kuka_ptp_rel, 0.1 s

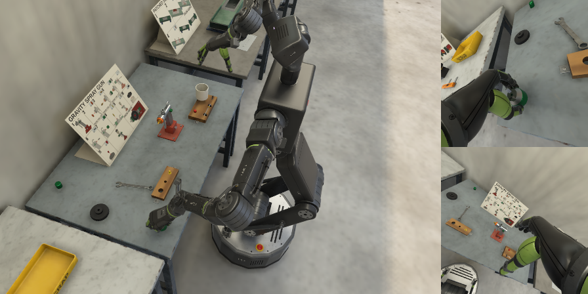R joints 143 13 -80 107 109 -98 97, 294 35 1298, 0 0 -100, 100 0 0, 96, tips 15 -12 123, 21 106 124, 4 106 125, -13 107 122, -28 104 102. L joints -24 91 -21 112 20 -38 96, 351 480 809, -1 -3 -100, -88 -47 2, 37, tips 15 -20 124, 24 -73 125, 6 -72 125, -10 -41 57, -21 -41 52. Torso joints 456. Base. Camera 0 1000 2042, 16 -62 -77, -95 -31 6

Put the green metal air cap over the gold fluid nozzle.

L: PTP_REL {A1 2.58, A2 -2.95, A3 2.25, A4 -0.18, A5 7.83, A6 -3.40, A7 -6.92}
L: GRIP(22.6)
